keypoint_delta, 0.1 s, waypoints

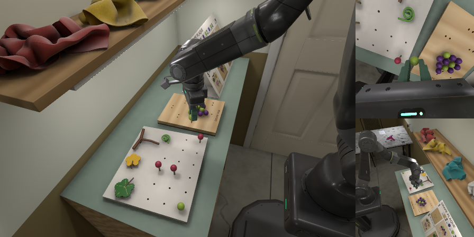R 26 467 506, 0 100 -1, -19 1 98, 19. Base. Camera 583, -4 69 72, 100 6 0

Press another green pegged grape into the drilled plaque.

R558500600496500520503500482 B501500500
